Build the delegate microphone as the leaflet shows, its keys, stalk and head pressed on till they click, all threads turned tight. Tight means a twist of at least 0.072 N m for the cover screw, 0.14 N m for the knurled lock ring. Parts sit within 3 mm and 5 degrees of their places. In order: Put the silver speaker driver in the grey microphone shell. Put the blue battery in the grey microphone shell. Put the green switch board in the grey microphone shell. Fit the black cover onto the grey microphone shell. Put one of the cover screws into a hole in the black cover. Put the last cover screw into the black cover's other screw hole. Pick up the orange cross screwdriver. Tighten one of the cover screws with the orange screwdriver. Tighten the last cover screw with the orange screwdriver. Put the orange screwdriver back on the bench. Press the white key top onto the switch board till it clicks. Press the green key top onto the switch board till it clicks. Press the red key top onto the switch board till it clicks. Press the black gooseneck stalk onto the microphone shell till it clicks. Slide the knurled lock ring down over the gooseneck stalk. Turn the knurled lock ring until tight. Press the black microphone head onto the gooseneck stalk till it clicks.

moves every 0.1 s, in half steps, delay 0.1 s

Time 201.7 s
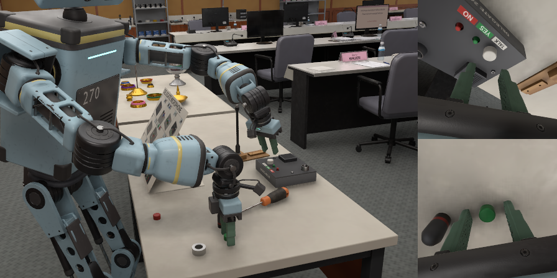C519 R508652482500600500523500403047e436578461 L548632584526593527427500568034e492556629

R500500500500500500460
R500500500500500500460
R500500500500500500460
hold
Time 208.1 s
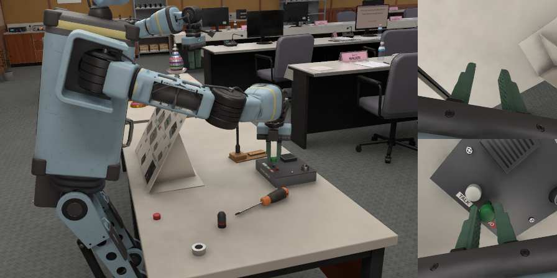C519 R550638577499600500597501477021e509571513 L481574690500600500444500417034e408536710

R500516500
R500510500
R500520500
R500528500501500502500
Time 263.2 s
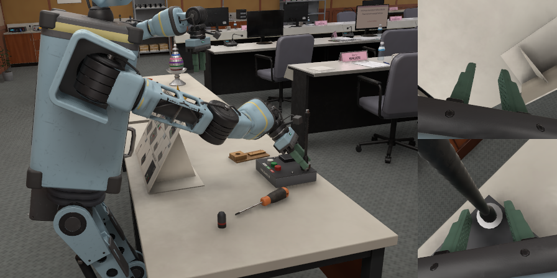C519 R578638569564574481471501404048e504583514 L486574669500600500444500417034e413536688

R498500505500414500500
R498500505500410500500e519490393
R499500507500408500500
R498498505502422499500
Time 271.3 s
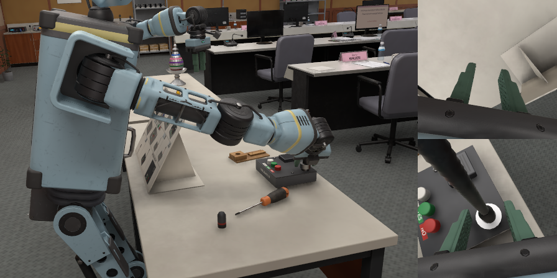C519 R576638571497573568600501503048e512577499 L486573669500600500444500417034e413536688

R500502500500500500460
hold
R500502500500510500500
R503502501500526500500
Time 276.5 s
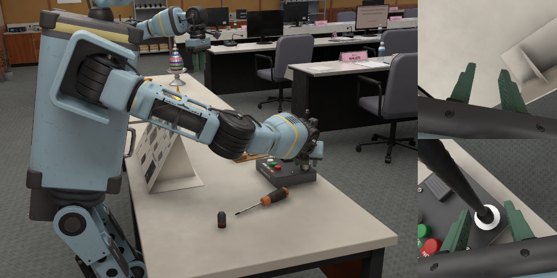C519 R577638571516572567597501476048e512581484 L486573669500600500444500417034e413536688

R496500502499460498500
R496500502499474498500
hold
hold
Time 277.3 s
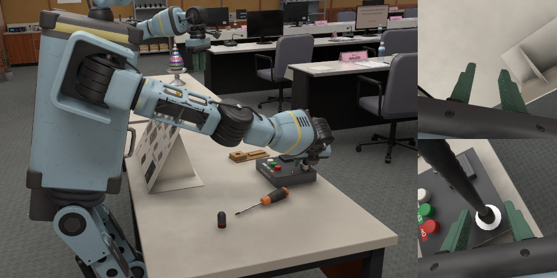C519 R576638571497572570600501503044e512578498 L486573669500600500444500417034e413536688

R500500500500500500490
R501500502500506500490
R503500501500520500490
R504500500500534500500
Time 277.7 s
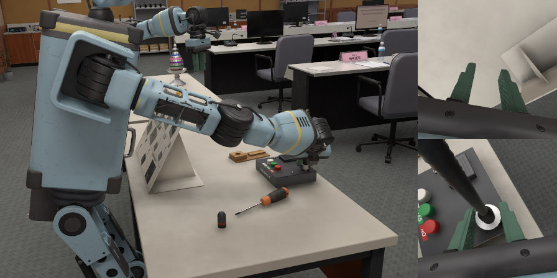C519 R576638571498572570600501502034e512578497 L486573669500600500444500417034e413536688

R504500500500542500500
R504500500500546500500e502496441
R504500500502546499500
R503500501502546499500e496502469
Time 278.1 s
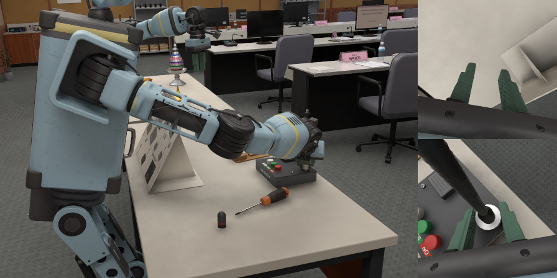C519 R577638571518572567596501473034e512580484 L486573669500600500444500417034e413536688

R503502501500546500500e487522484
R503502501500546500500
R503502501500548500500
R503502501500550500500
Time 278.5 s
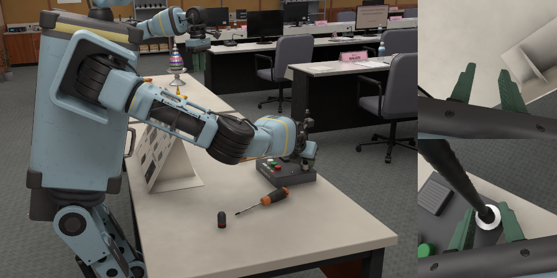C519 R578638571540572556581500442034e510583479 L486574669500600500444500417034e413536688

R503502501500560500500
R502502499500572500500
R504502498502582499500
R503502497503590501500
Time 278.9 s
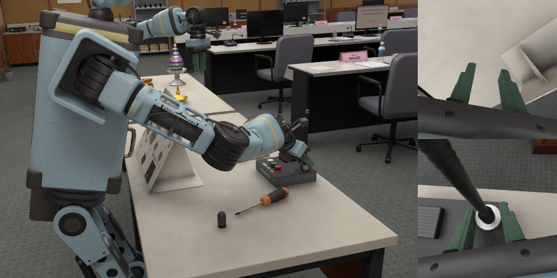C519 R579638570562572533547500412034e507589485 L486573669500600500444500417034e413536688

R502502495503592501500
R502502495501582502500
R500502496503574501500
R498502496502560499500
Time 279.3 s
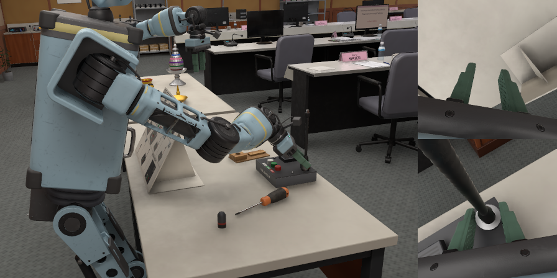C519 R579638568569571490486500401034e502591508 L486573669501600500444500417034e413536688

R498502496500544500500e486452583
R499502498501526502500
R499500498
hold
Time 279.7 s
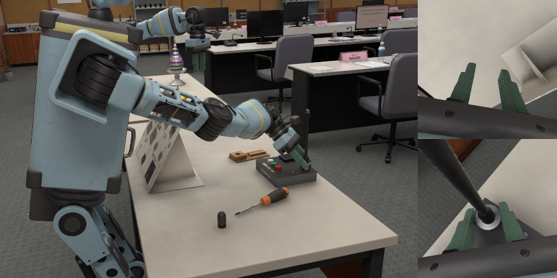C519 R579638568563571468454501411034e499582525 L486573669500600500444500417034e413536688

hold
R500500500500500500514
hold
hold
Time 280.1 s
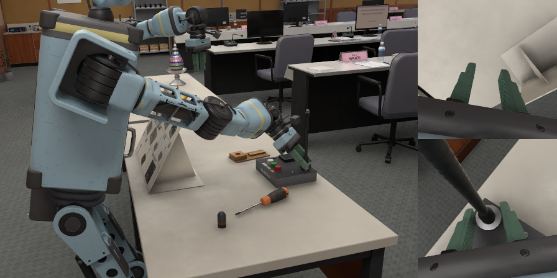C519 R579637568563571468453501412044e499582526 L486573669500600500444500417034e413536688

R497506497
hold
R500502500501488502500
R502500504501468502500
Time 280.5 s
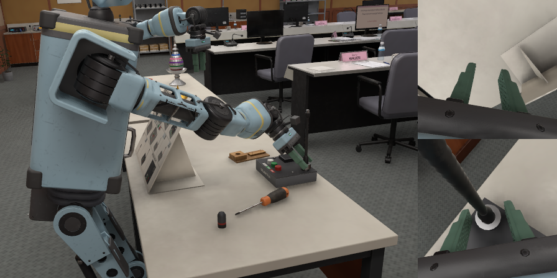C519 R579638568562571468453501412048e499582525 L486574669500600500444500417034e413536688

R501502502500450500500
R499502503500432500500e524534383
R498500505500420500500
R499500507500412500500
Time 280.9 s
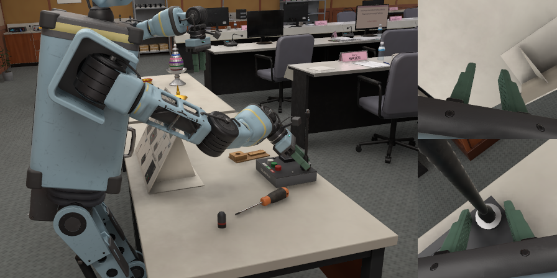C519 R579638569569572491486501401048e503590507 L486574669500600500444500417034e413536688

R497502508500406500500e520490390
R499500507500410500500
R498496505501426502500
R498498505503442501500
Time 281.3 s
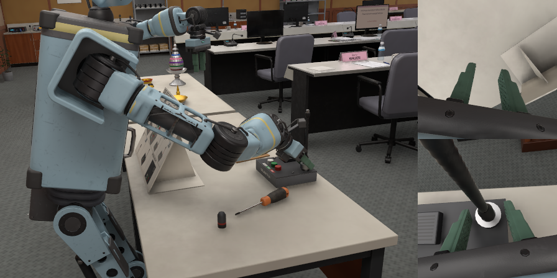C519 R578638570561572535550500413048e507588484 L486574669500600500444500417034e413536688

R500498504502452499500
R501500502500454500500
R500498500500454500500
R500498500500456500500
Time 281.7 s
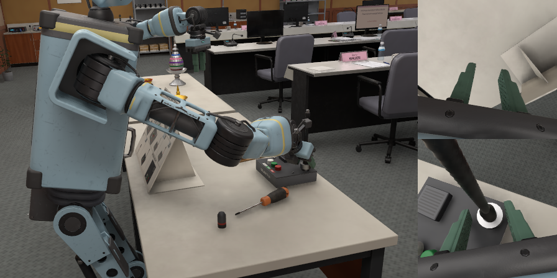C519 R577638571542572556579501439048e510583479 L486574669500600500444500417034e413536688

R496500502500456500500
R497498503500454500500
R496500502500454500500
R494500502500454500500
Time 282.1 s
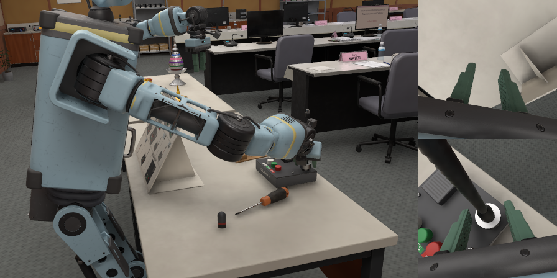C519 R577638571521572566595501468048e511581482 L486573669500600500444500417034e413536688

R496500502500458500500
R496498502499462498500
R496500502499476498500
R498500501500490500500
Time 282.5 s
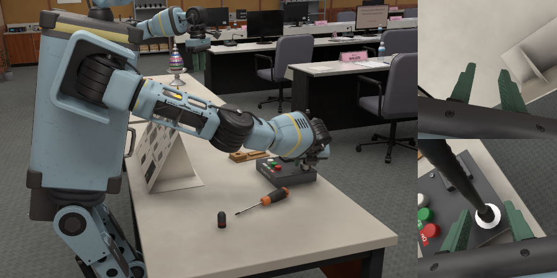C519 R576638571500571570600501499048e512579495 L486573669500600500444500417034e413536688

hold
R501500497
hold
hold
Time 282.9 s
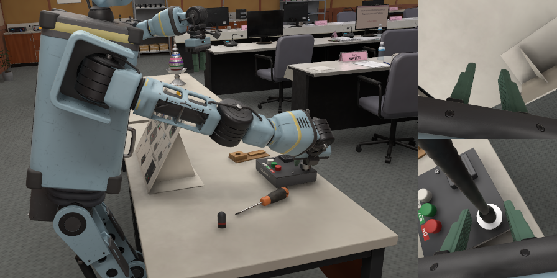C519 R576637571497571570600501504048e512578499 L486573669500600500444500417034e413536688

R500500500499500498460
R500500500500500500460
R500500500500500500460
hold
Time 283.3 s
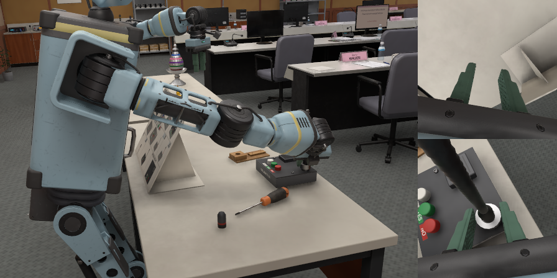C519 R576637571497571570600501503034e512578498 L486573669500600500444500417034e413536688

R500502500500508500500
R501502502500522500500
R503502501500534500500
R503502501500542500500e499508434
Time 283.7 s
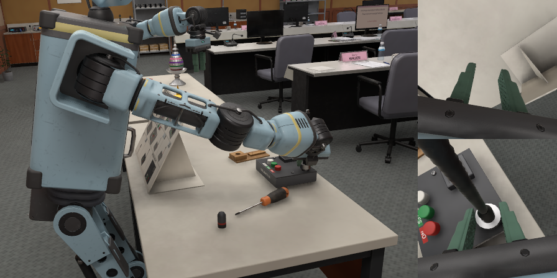C519 R576638571503571570600501496034e511580493 L486573669500600500444500417034e413536688

R503502501500546500500
R503502501500546500500
R501502502500546500500e495508472
R501502502501546502500e488526486
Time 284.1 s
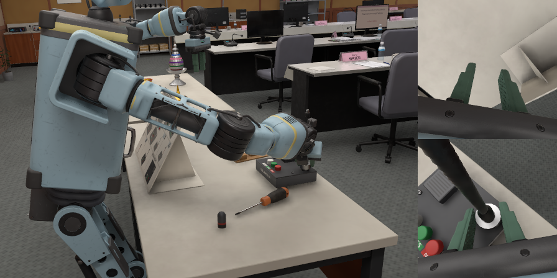C519 R577638571525572565593500463034e511580481 L486573669500600500444500417034e413536688

R501502502503546501500
R499504503502546499500
R499504503501548502500
R501504502501560502500
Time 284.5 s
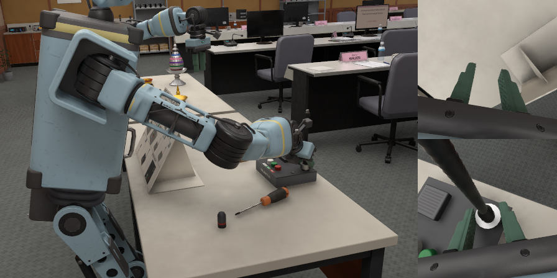C519 R578638570547571553575500433034e509585479 L486573669500600500444500417034e413536688

R501504502501572502500
R503504501501582502500
R504504498503592501500
R504504498502590499500e479498619
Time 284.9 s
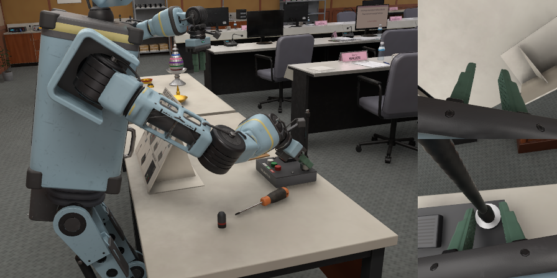C519 R578638569567571522532500405034e505592490 L486573669500600500444500417034e413536688

R504504498502578499500
R504504498503570501500
R502504499503558501500
R502504499502542499500
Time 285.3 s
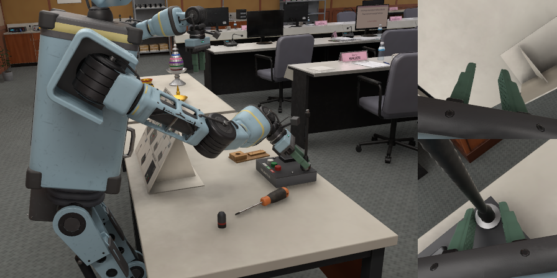C519 R578638568568571480472501404034e500589514 L486573669501600500444500417034e413536688

R502504499500524500500
hold
hold
R503504501503500501514
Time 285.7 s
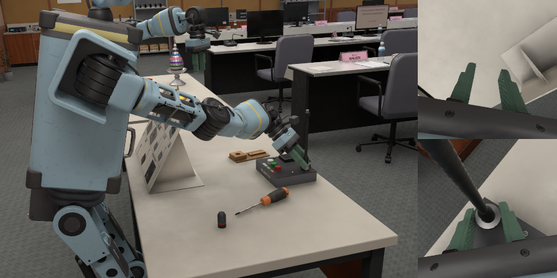C519 R578638568563570467453501412034e498583527 L486573669500600500444500417034e413536688

hold
R502502499
hold
R499500498498498501500
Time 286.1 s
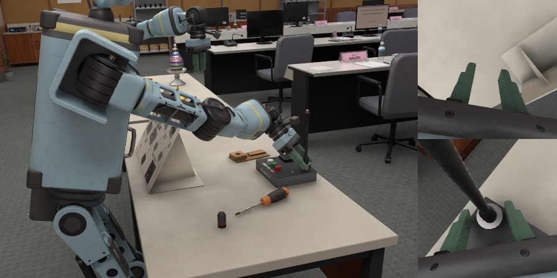C519 R579638568563571468453502412048e498583526 L487574669500600500444500417034e413536688

R500500500498486501500e513512469
R501502502500470500500
R501504502500452500500
R502502504500436500500
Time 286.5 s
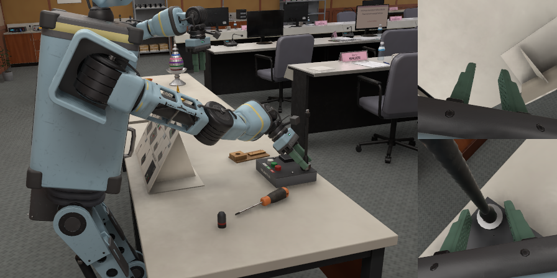C519 R579638568566571474462501407048e500586519 L486574669500600500444500417034e413536688

R500500504500424500500
R499500507502416499500e520510380
R499500507502410499500
R496500506500408500500
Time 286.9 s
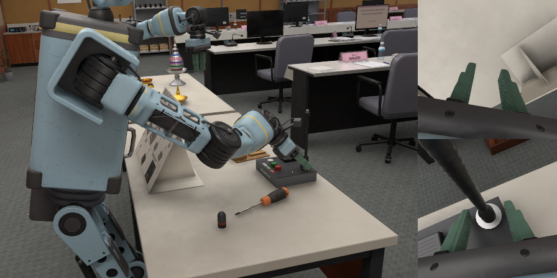C519 R579638569570570511515501401048e504592495 L486573669500600500444500417034e413536688

R498500505500422500500
R500498504502442499500
R500498504503452501500
R499498503501454502500
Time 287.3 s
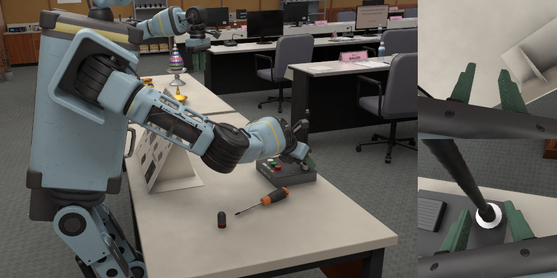C519 R578638570553570547566501425048e508588480 L486573669500600500444500417034e413536688

R502498499500454500500
R500500500500456500500
R498500501500456500500
R497500503500456500500
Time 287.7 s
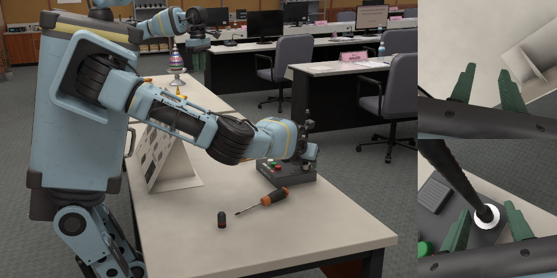C519 R578638571534570562587501451048e511582479 L486573669500600500444500417034e413536688

R497500503500456500500
R496500502499456498500
R496500502499460498500
R496500502500464500500
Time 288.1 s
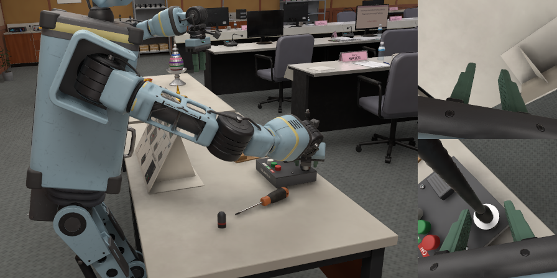C519 R577638571513570570598501481048e511582486 L486573669500600500444500417034e413536688

R496500502500468500500
R498500501500480500500
hold
hold
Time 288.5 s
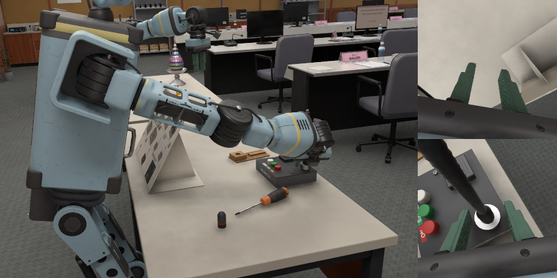C519 R576638572497570572600502503048e511578500 L486573669500600500444500417034e413536688

R501500497
hold
hold
hold
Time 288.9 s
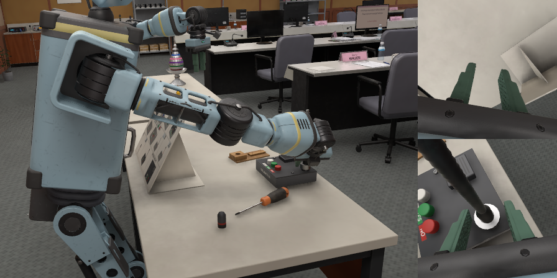C519 R577638571497570571600501503048e511578500 L486573669500600500444500417034e413536688

hold
R500500500500500500460
R500500500500500500460
R500500500500500500460
hold
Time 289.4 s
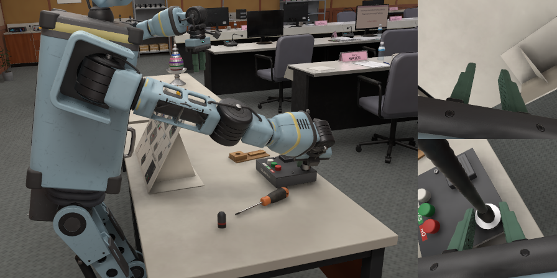C519 R576638571497570571600502503034e511578500 L486573669500600500444500417034e413536688

R503500501499508498500
R504500500499520498500
R504500500502530499500
R506500500502536499500e498512432
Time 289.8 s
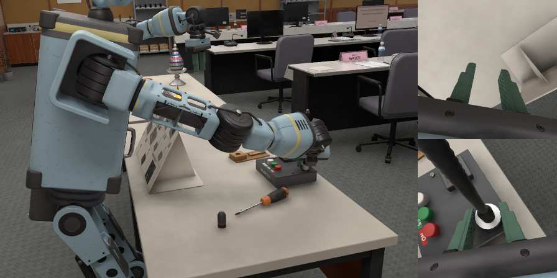C519 R576638571503570571600501494034e511580495 L486573669500600500444500417034e413536688

R506500500502542499500
R506500498502544499500
R506500498502544499500
R504500498500542500500e497500476
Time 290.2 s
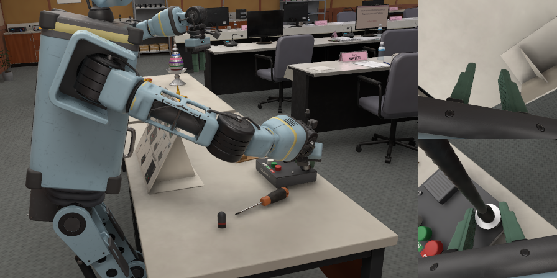C519 R577638571525570567593501464034e511582482 L486573669500600500444500417034e413536688

R502500499500542500500e488518487
R502500499502544499500
R502500499502544499500e483532507
R502502499500546500500
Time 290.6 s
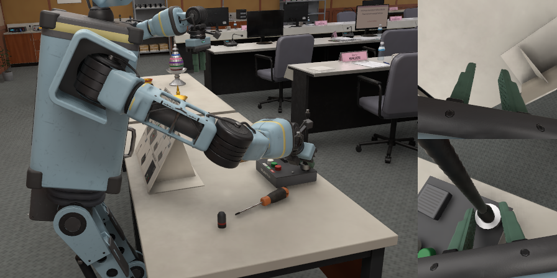C519 R578638570546570555577501436034e510584478 L486573669500600500444500417034e413536688

R502502499501558502500
R501502497501570502500
R501502497501582502500
R501502497503592501500e480516605
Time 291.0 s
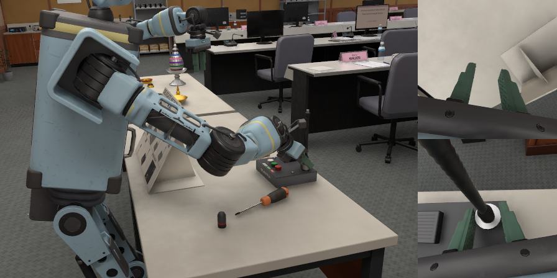C519 R579638569566570529540501408034e505592485 L486573669500600500444500417034e413536688

R501500497502592499500
R501500497502580499500
R499500498503570501500
R499500498503556501500e487452600
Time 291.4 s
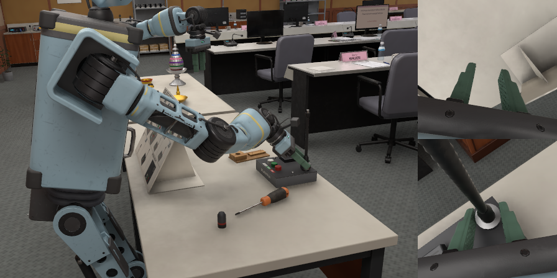C519 R579638568570569484477501403034e500592508 L486573669500600500444500417034e413536688

R498500501503542501500
R498500501502524499500
hold
hold
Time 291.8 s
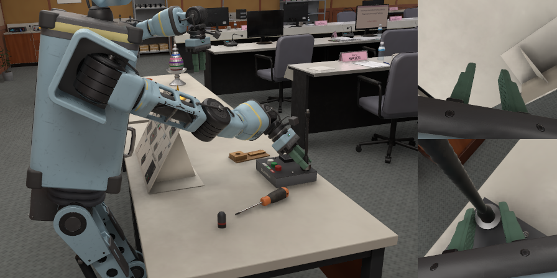C519 R578638568564569467453501412034e497584526 L486574669500600500444500417034e413536688

hold
hold
hold
R499500503501500502514
hold
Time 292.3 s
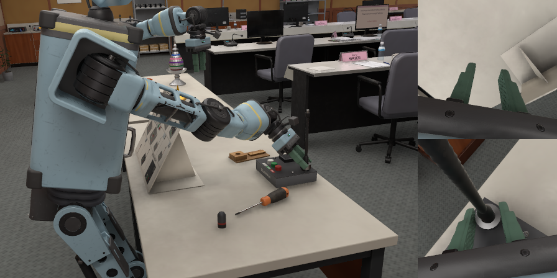C519 R578638568564569467453501412034e497583526 L486573669500600500444500417034e413536688

hold
hold
R502500499500492500500
R503500501500474500500
